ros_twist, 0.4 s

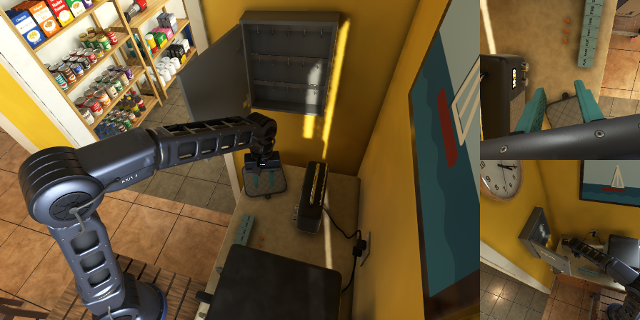R 602 -448 254, -18 -5 -98, -32 95 1, 41. Camera 101 -623 1031, 57 28 -77, 31 -94 -12

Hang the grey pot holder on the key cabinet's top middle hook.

twist: {linear: {x: 0.119, y: 0.031, z: -0.200}, angular: {x: -0.05, y: 0.06, z: 0.13}}
gripper: {position: 0.041}
